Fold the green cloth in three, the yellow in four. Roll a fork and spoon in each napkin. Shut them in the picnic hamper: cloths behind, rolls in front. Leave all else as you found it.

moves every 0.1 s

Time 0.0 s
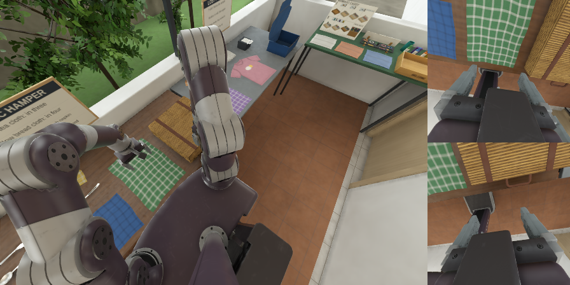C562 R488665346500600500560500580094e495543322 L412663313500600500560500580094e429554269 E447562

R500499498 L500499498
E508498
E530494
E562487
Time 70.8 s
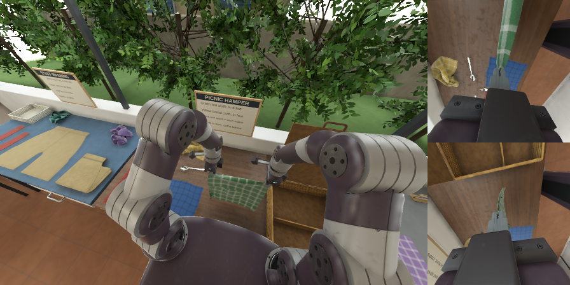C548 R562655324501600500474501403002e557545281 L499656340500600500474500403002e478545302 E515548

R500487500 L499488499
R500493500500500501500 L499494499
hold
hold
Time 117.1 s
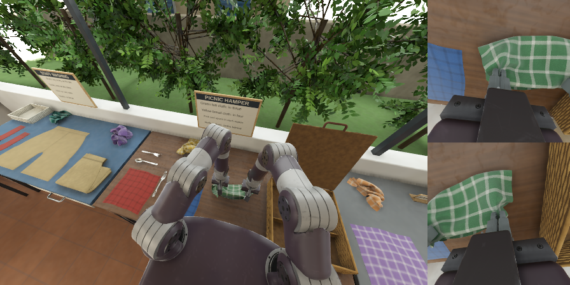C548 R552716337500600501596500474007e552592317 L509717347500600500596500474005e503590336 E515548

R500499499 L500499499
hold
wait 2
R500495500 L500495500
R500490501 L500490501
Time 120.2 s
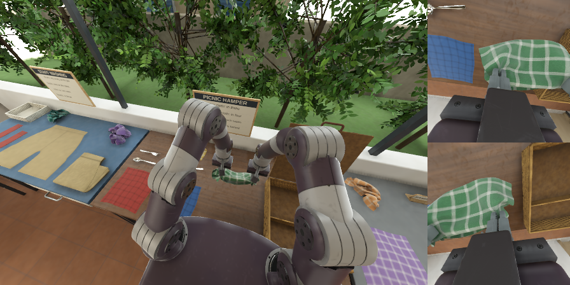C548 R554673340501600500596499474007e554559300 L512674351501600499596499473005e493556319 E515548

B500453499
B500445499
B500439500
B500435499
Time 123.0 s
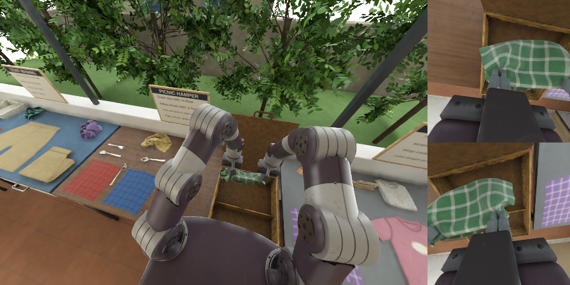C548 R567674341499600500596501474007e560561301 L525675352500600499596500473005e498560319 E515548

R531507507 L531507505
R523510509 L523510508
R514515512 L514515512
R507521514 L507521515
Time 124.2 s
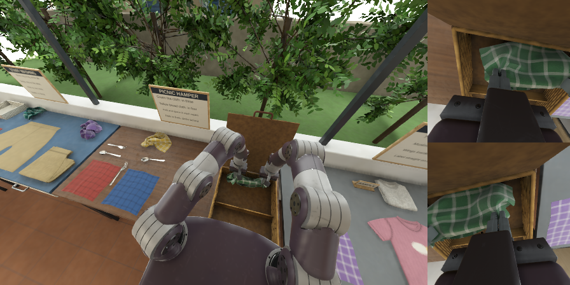C548 R577706351500600499596500474007e569588316 L535706361500600499596500473005e510590330 E515548

R497519490 L497519489
R495517484 L495517484
R494516480 L494516481
R494515480 L494516480
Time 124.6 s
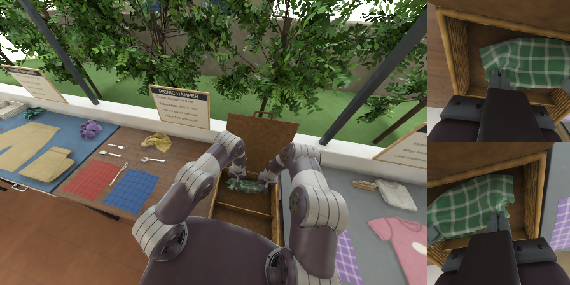C548 R576713344499600500596500474007e569593317 L533714355500600500596500473005e512594330 E515548

R495515481 L494515481
R495515482 L494516482
R495516482 L495515482
R495516481 L495515482
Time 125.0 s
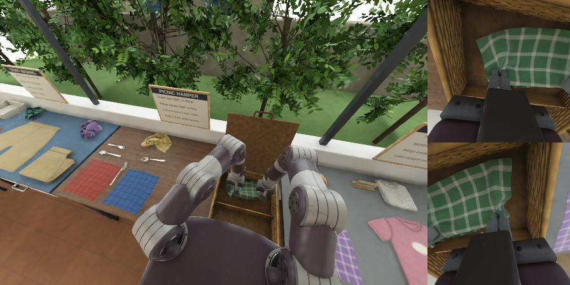C548 R574721337499600500596501474007e569596317 L531721348500600500596500474005e514597329 E515548

R495515482500499499500 L495514482
R495513483 L495514482
R495512483 L495513483
R495512484 L495512484
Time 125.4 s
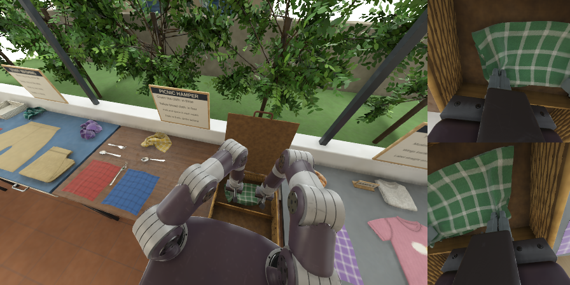C548 R572726330500600500597500474007e568601317 L529727341500600500596500474005e516601327 E515548

R496510486 L495510487
R497508489 L497508489
R497505492 L497506491
R498503494e499505495 L498504494e502503499
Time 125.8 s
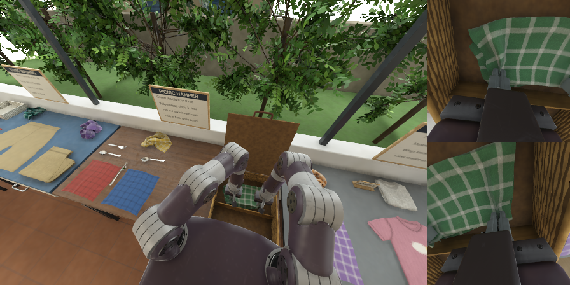C548 R571730326500600500597500474007e568604317 L528731337500600500596500474005e518604326 E515548

R499501497 Le501502502
hold
R499499499 L499499499
hold
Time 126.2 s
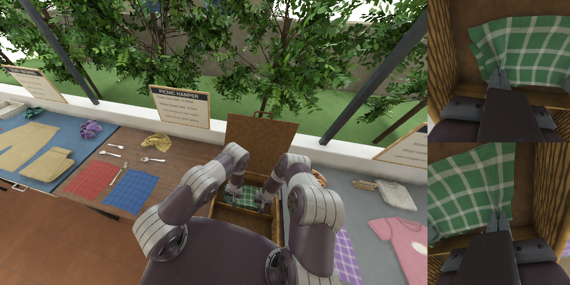C548 R571730326500600500597500474007e568605315 L528731336500600500596500473005e518605326 E515548

hold
hold
R499498499
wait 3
R496501503 L497501503500499500500
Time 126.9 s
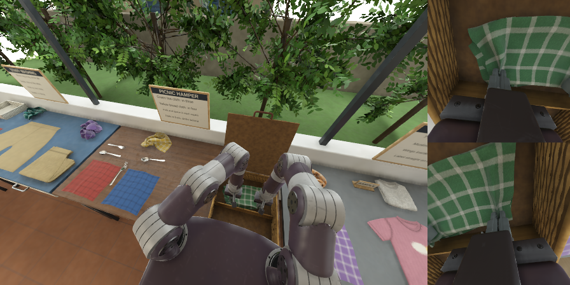C548 R571730326500600500597500474007e568604315 L528731336500600500596500474005e518605326 E515548

R494503506 L495504506
R495505505e496507498 L496505506500499499500e497504505
R498505503 L498505503
R499504501 L498505501
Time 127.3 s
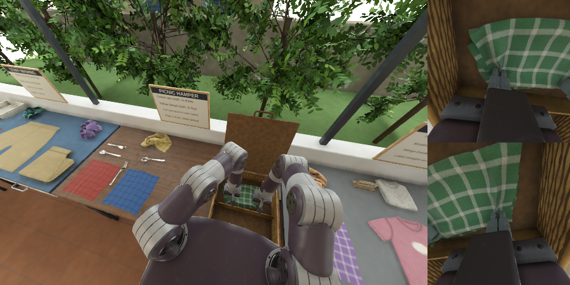C548 R569732328500600500597500474007e566606315 L527733338500600499597499475005e517606328 E515548

R500504500 L499504501
hold
hold
L500500499
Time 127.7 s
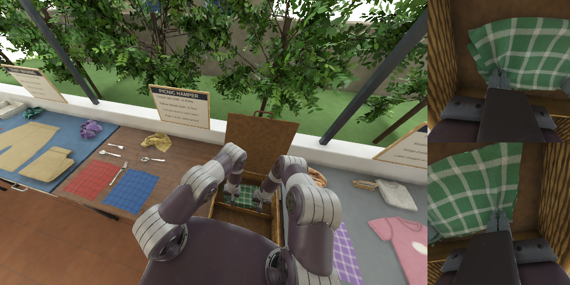C548 R569733328500600500597500474007e566608315 L527734339501600500597499475005e517607328 E515548

hold
hold
hold
R499501499
R499502499 L499502500
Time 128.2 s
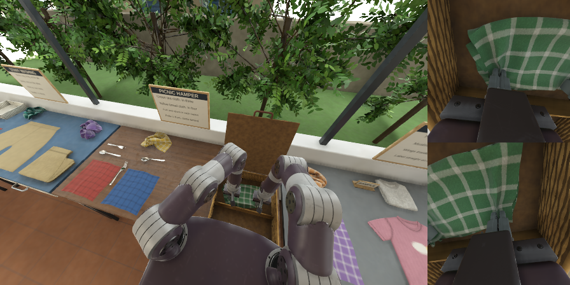C548 R569733328500600500597500474007e566608316 L527734339501600500597499475005e517608328 E515548

R499503499 L499503500
R499503499 L499503499
hold
L500501499
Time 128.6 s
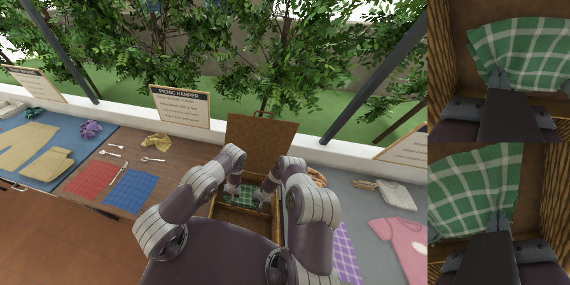C548 R569734329500600500597500474007e567608316 L527735339501600500597499475005e517609329 E515548

hold
hold
R501502498500500500507 L497501500500500500509
R502503498500500500514 L495501500500500500516
R502502499 L495501500
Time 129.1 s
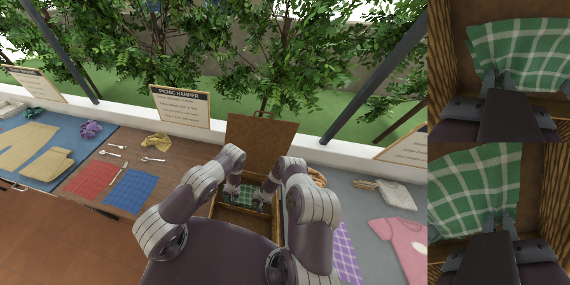C548 R570734328500600500597500474021e567609316 L526735339501600500597499475021e517609329 E515548

R502501499500500500507 L495500500500500500508
R503501498 L495500501
R503501498500500500508 L494500501500500500507
R503501498 L494500500
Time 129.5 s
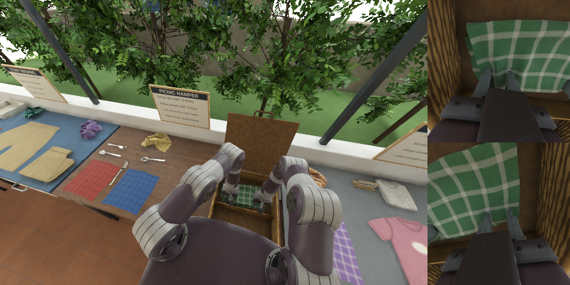C548 R571734328500600500597500475035e568609315 L524735340501600500597499475035e515609330 E515548

R503501499500500500506 L494500500500500500506
R503501499 L495500500
R503501499500500500505 L496500500500500500505
R502501499 L496500500
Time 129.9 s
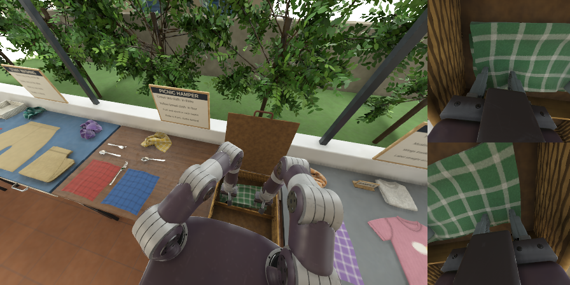C548 R572734328500600500597500475045e569609315 L523735340501600500597499475046e515608331 E515548

R502501499 L496500501
hold
hold
hold
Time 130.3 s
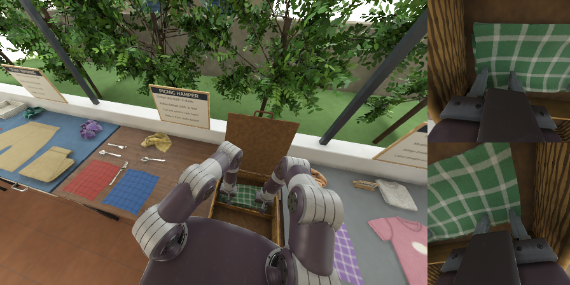C548 R573734328500600500597500475045e570609315 L522735340500600500597499475046e514608331 E515548

R500499499 L500498499
R500496499 L500495499
R500491499 L499490500
R499485500 L499484500
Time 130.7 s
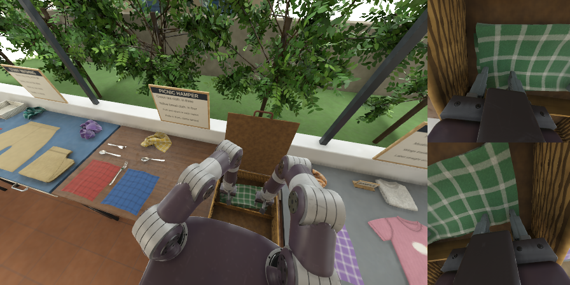C548 R573732327500600500597500475046e569607314 L521732340500600500597499475046e513606331 E515548

R498477500 L499477499
R498470499 L499470498
R499462497 L497463497
R499456494 L495457495
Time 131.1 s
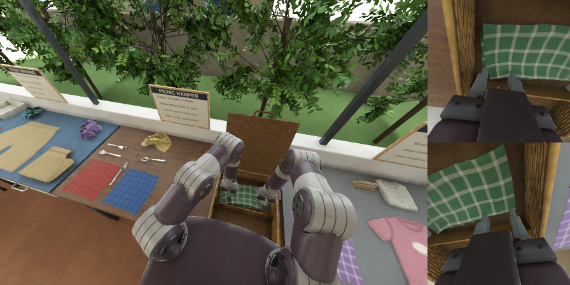C548 R572718327500600500597500475046e569595312 L521719340501600500597499475046e512595329 E515548

R499452491 L493453493
R499451489 L491452491
R499456489 L490456491
R498463490 L491463492
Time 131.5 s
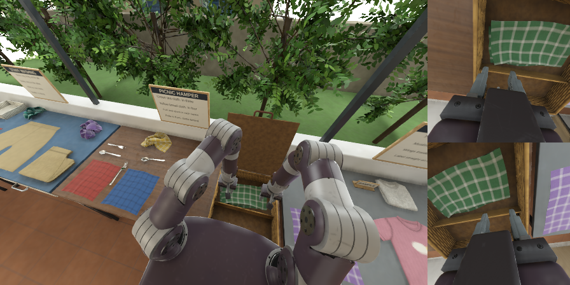C548 R572699323500600501597500475046e568577305 L518700337501600500597499475046e508576325 E515548

R499472492 L493473494
R499481495 L496482496
R500491497 L498490498
hold
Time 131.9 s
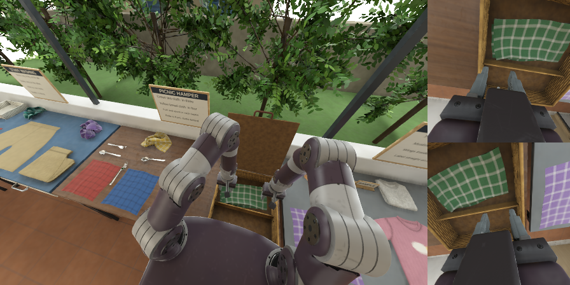C548 R572693321500600500597500475046e567569301 L517693336501600500597499475046e505568321 E515548

R499499499
R499499499 L499500499
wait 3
L499500499
hold
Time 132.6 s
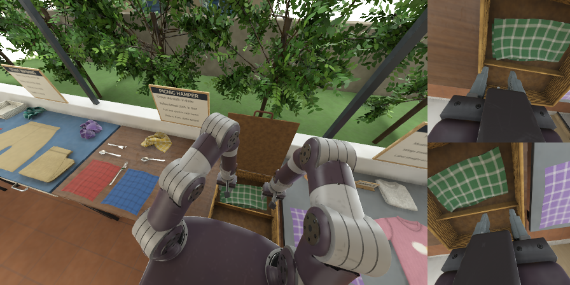C548 R572693321500600500597500475046e567569301 L516694335501600500597499475046e504568321 E515548

hold
hold
B500502500
B502507500
B504514500
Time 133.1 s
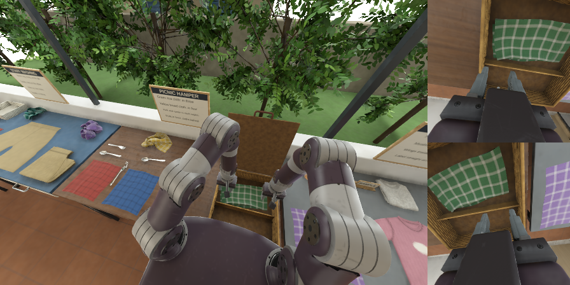C548 R572693321500600500597500475046e566569301 L516694336500600500597500475046e504569322 E515548

B505521500
B507529500
B509536499
B511543499
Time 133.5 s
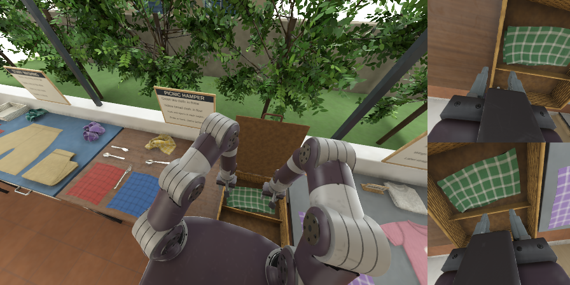C548 R572693321500600500597500475046e568569300 L516694336500600500597499475046e506569321 E515548

B512549500
B513554500
B514559500
B516563499
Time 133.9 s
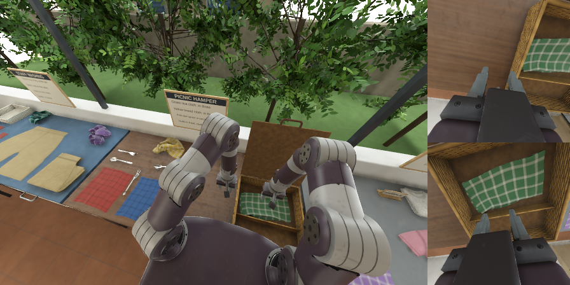C548 R572693321500600500597500475046e569569299 L516694336500600500597500475046e507569320 E515548

B517566499
B517569499
B517571500
B518572500
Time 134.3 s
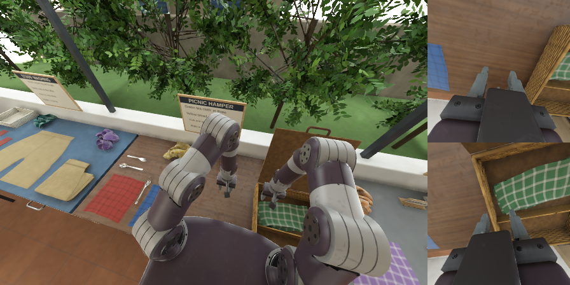C548 R572693321500600500597500475046e570569299 L516694335501600500597499475046e508569319 E515548

B518572500
B518572499
B517571499
B517568499
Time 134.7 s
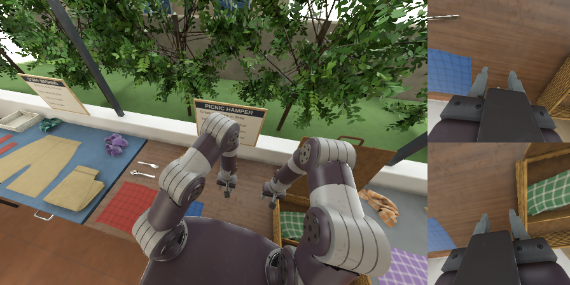C548 R572693321500600500597500475046e570569299 L516694335501600500597499475046e508568319 E515548

B516565500
B515561500
B514557500
B513552499
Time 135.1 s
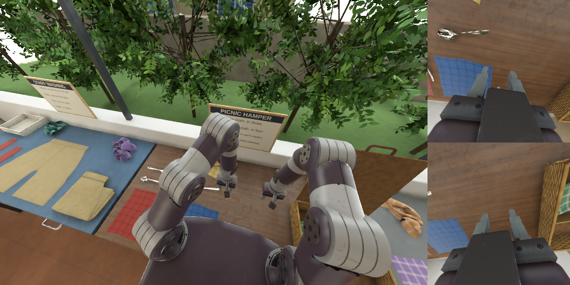C548 R572693321500600500597500475046e570569299 L517694335501600500597499475046e508568320 E515548

B512546499
B510540500
B508533500
B506526500
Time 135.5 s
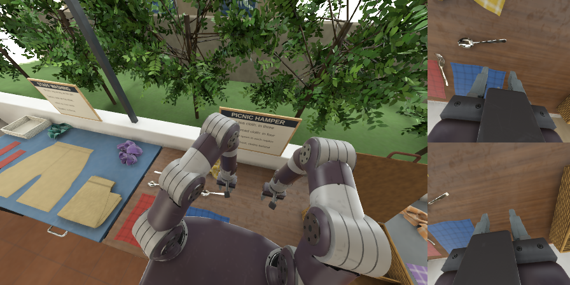C548 R573693320501600500597499475046e569569299 L517694335501600500597499475046e507568320 E515548

B505518500
B503511500
hold
hold
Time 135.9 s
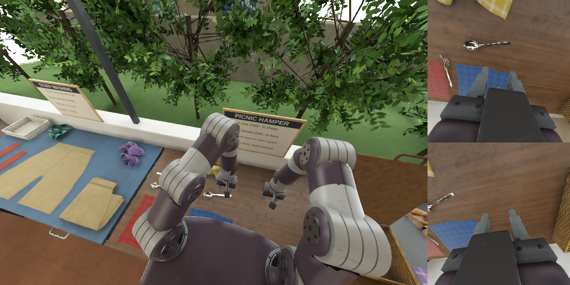C548 R573693320500600500597500475046e567569300 L517694335501600500597499475046e505568321 E515548

hold
hold
hold
hold
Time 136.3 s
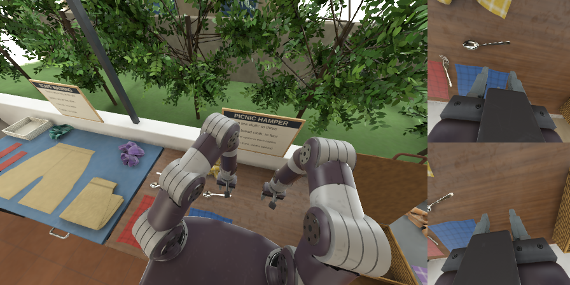C548 R572693321500600500597500475046e567569301 L516694335501600500597499475046e504568321 E515548

R499500499 L499500499
R499505499e500507500 L499505499e500506500
R500514499e500515500 L500514499e500515500
R500522499e500522501 L500522499e500523501
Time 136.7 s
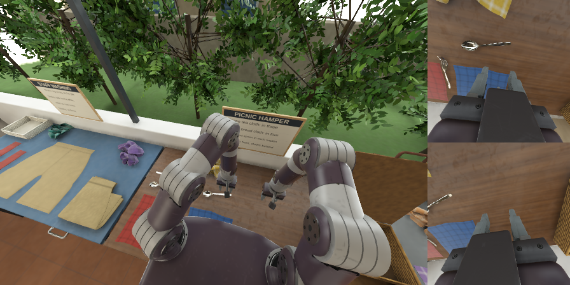C548 R572693321500600500597500475046e567569301 L516694336501600500597499475046e505568322 E515548

R499526500e501526502 L499526499e501526502
R499525500e500526502 L499526500e501526502
R499523499e500524501 L499523499e500524501
R499519499e500520499 L499519499e499521499
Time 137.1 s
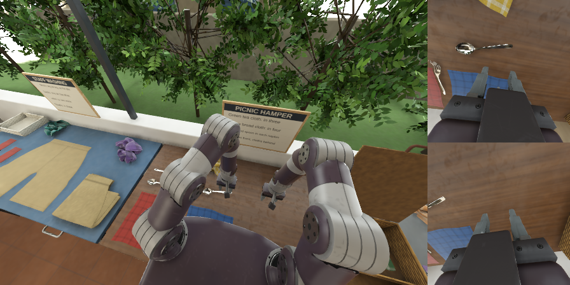C548 R572694321500600500597500475046e567570301 L516695335501600500597499475046e505569322 E515548

R499513499e499515497 L499513499e498515498
hold
hold
hold
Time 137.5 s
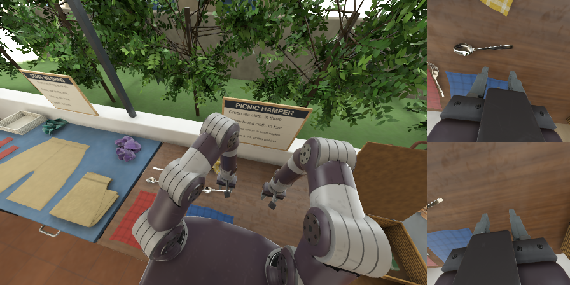C548 R572693321500600500597500475046e567569301 L516694336501600500597499475046e504568321 E515548

hold
hold
R497499501500502500500 L497499503
R495499503500505500500 L494498508501500500500
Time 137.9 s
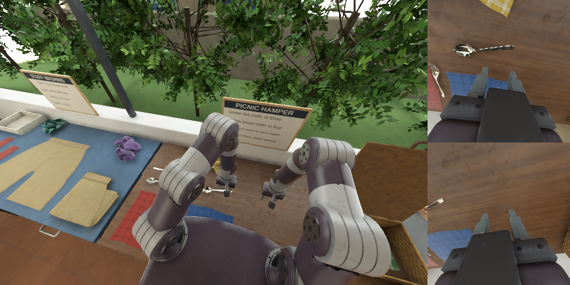C548 R571693321500600500596500473046e566570301 L516694337501600500597499475046e504569322 E515548

R491499507500508500500 L490497515502500499500
R488500510500511500500 L487497521502500499500
R484500514500514500500 L483497527503500499500
R481500516500517500500 L481496532503500500500
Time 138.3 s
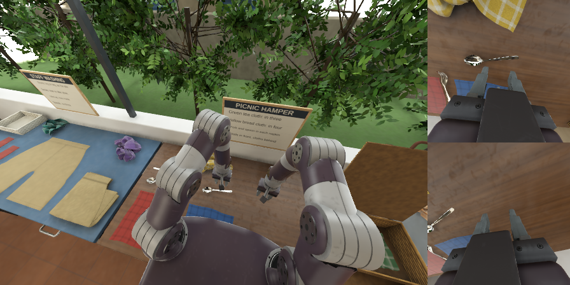C548 R566693326500600500590499456046e563570303 L510693346502600503597499475046e499568326 E515548

R480501517500519500500 L480496535504500499500
R479501518501520501497 L481497535504500499496
R479501518501520501500 L482497534504500499500
R480501519500520501500 L483497534504500500500
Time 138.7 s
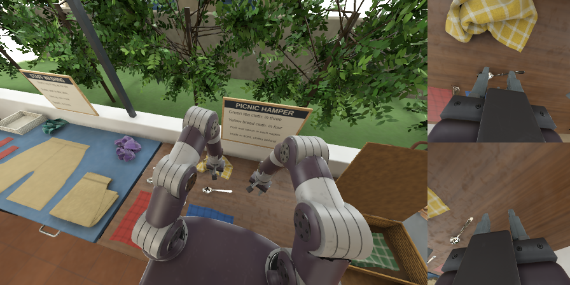C548 R558694334500600500573500432043e557573306 L503692361504600508597499475042e491569331 E515548

R480502519500520500500 L485498534504500500500
R480502519500520500500 L488499533504500499500
R480502519501520501500 L491499532504500499500
R480503519501520501500 L493499531504500499500
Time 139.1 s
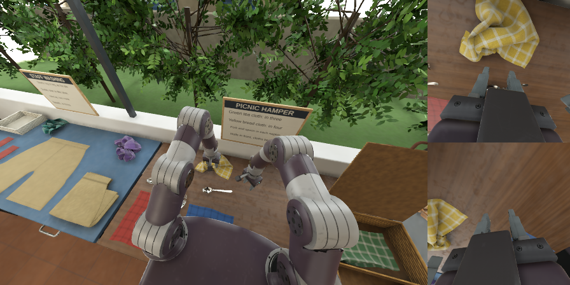C548 R550695342500600500550500414043e552576309 L498692375505599513597499474042e485572336 E515548

R481503519500520501500 L495499529504500500500
R481504518500520500500 L496500529505500500500
R481505519500520500500 L497502528504500499500
R481507519501520500500 L498504528504500499500
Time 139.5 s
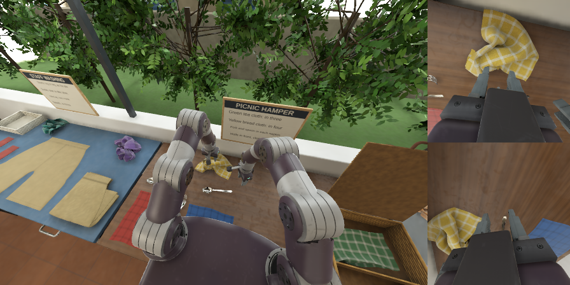C548 R542697351501600499523499403043e546581313 L496693388506598518597499475042e483577339 E515548

R482509520501520501500 L498505528504499499500
R482510519501520501500 L499507526504500500500
R482511519500520501500 L500508526504500500500
R482512519500520500500 L501509526504500499500
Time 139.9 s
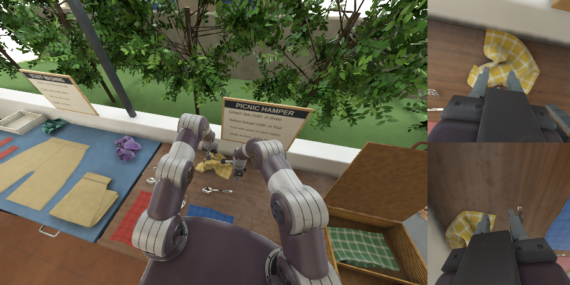C548 R534702360500600499494499400043e542589317 L496696399506597523597500475042e482584343 E515548

R483513518500519500500 L502510524504500499500
R484513517501518500500 L502510522504500499500
R487511515501516501500 L503509518504500500500
R490509512501513501493 L503507514503500500494
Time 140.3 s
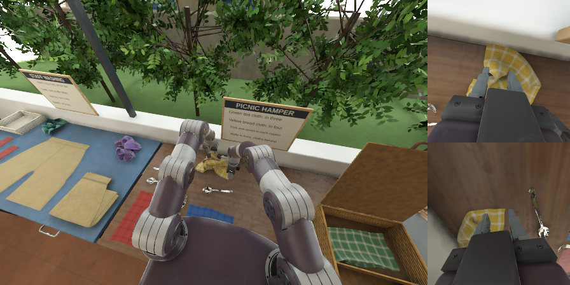C548 R528707367500600499469499405043e538599320 L497701408507596527597500474040e482593346 E515548

R493506508501509500500 L503505510
R495504505501506500500 L502503506
L502501502501500500500
R500500500 L501499500
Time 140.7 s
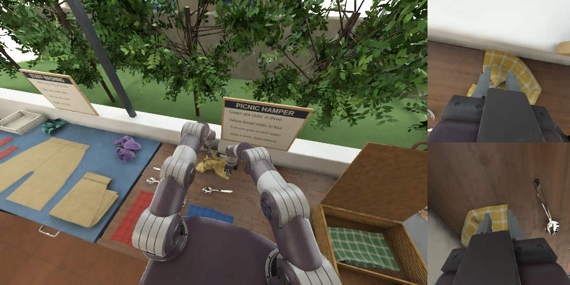C548 R526709369500600500462500408036e537603321 L497702411507596528597500475036e482597347 E515548

R501500499500500500500
hold
hold
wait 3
R502499498 L502498499
